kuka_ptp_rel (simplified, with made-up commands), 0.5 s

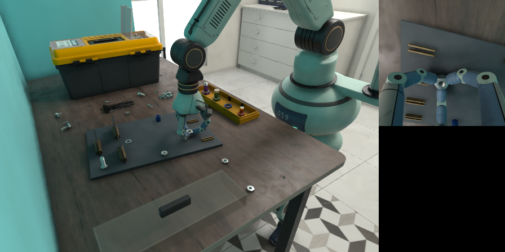R joints 5 30 100 1 39 23, 481 -41 16, 0 0 -100, 88 -47 0, 18, tips 0 -17 132, 15 8 132, -15 8 132. Torso joints 161. Base. Camera 835 505 453, -46 -71 -53, -83 55 -1

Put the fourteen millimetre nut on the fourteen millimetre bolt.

PTP_REL {A1 3.26, A2 -8.11, A3 4.01, A4 0.81, A5 4.00, A6 -15.40}
GRIP(3.2)
